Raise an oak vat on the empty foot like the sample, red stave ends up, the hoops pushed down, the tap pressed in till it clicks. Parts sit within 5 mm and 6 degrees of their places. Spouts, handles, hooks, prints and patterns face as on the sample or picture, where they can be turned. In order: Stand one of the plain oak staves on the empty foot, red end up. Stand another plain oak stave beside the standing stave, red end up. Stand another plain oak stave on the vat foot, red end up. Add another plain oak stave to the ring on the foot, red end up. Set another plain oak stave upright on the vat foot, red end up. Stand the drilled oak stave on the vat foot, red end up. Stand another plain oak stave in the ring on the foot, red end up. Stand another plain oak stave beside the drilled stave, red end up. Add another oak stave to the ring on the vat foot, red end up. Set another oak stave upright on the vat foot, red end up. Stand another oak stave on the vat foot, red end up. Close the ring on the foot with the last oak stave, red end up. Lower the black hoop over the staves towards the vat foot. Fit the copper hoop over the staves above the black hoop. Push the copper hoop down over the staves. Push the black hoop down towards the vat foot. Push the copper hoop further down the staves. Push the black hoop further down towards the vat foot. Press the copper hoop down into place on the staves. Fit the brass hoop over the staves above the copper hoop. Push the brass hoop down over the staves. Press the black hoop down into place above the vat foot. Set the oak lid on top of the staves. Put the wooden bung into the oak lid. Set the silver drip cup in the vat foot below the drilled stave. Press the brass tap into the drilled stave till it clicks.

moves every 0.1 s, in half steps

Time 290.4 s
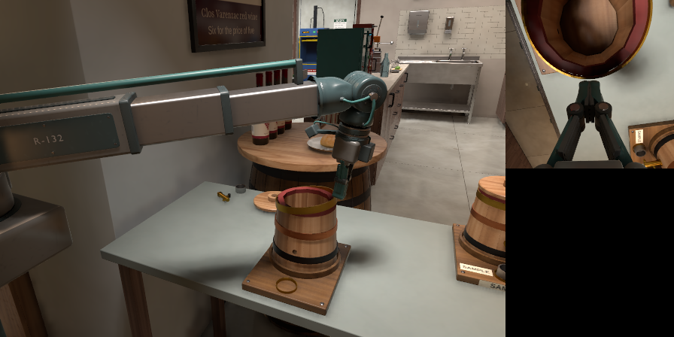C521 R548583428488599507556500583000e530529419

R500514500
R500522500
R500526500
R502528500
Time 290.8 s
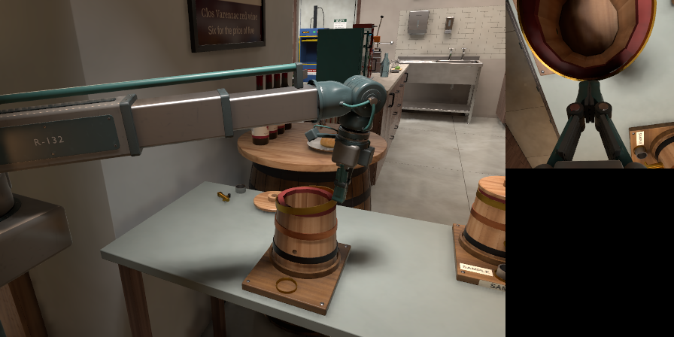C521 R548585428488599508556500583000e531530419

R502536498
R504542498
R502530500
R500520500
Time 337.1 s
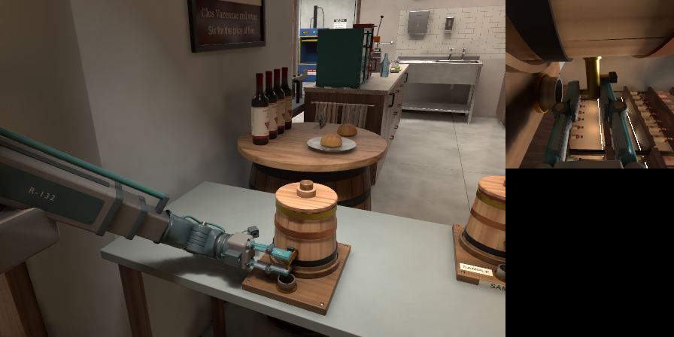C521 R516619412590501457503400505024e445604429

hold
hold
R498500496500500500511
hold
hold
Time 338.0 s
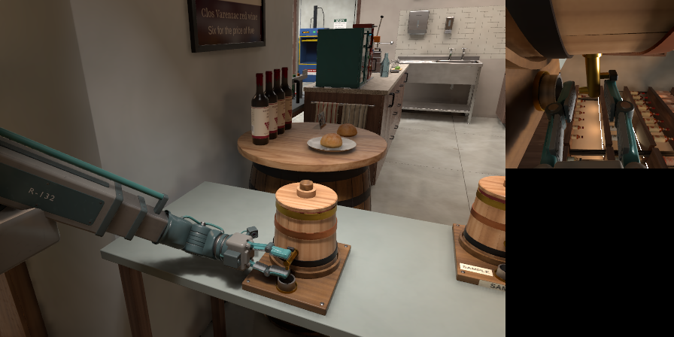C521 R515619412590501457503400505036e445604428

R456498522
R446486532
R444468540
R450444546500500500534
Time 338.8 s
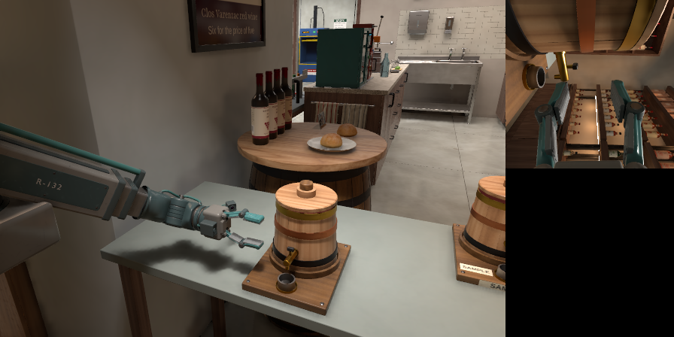C521 R501604425590501457504400505058e431591438

hold
R498490506
hold
hold
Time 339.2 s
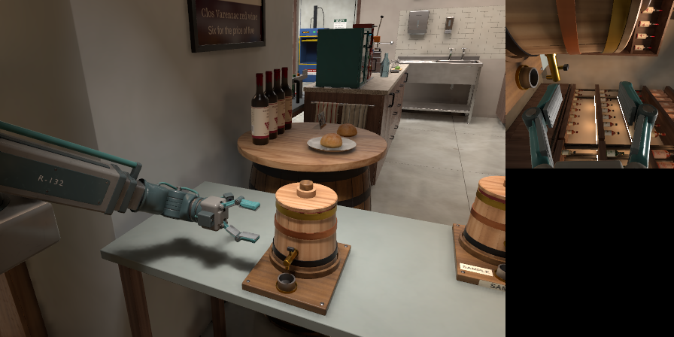C521 R500601427590501457503400505070e430588439

hold
hold
hold
hold
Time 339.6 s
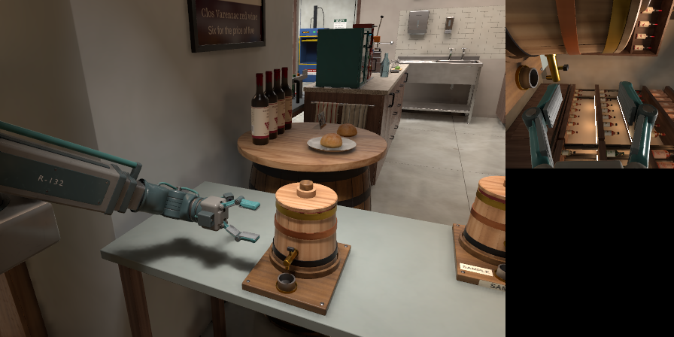C521 R500601427591501457503400505070e430588439

hold
hold
hold
hold
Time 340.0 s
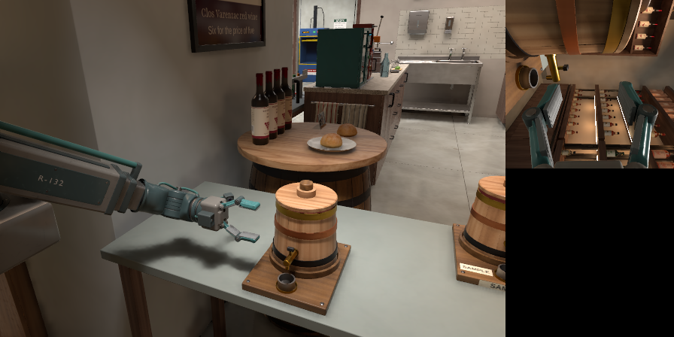C521 R500601427591501457503400505070e430588439

done
